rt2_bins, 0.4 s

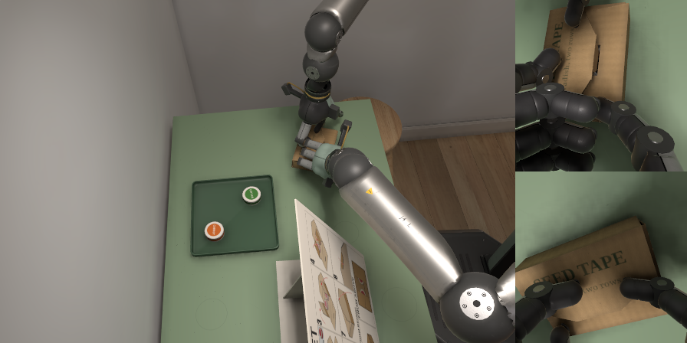R 560 -180 38, 5 6 -100, -57 -82 -7, 28, tips 0 -24 129, 23 102 129, 0 22 131, -23 103 129. L 536 -103 44, 10 -63 -77, -91 24 -32, 0, tips 0 0 145, 23 -11 108, 0 -11 108, -23 -11 108. Camera 642 550 955, 5 -57 -82, -100 0 -6

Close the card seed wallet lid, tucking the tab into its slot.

0 128 128 125 128 128 128 198 128 128 128 128 128 128 128 128 128 128 128 128 128 128 128 128 128 128 246 128 128 128 128 128 128 128 128 128 128 128 128
